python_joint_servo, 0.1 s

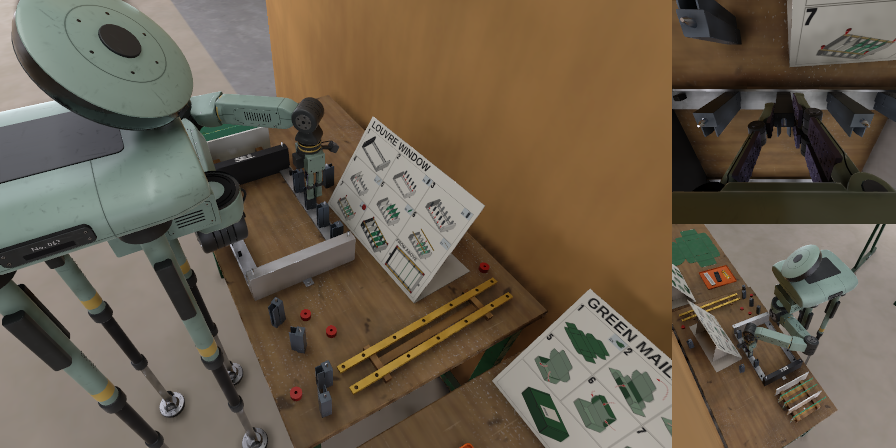R joints -93 103 70 134 67 95 -44, 520 124 78, 0 -1 -100, 1 -100 1, 21. Torso joints 608. Base. Camera 167 -706 871, 32 61 -72, 89 -46 0
arm.servo_j([-1.623, 1.792, 1.221, 2.331, 1.162, 1.661, -0.771])
arm.gripper.move(0.021)
torso.move(0.608)
base.move(0.000, 0.000, 0.000)

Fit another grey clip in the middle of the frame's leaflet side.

arm.servo_j([-1.623, 1.791, 1.224, 2.332, 1.165, 1.660, -0.772])
arm.gripper.move(0.036)
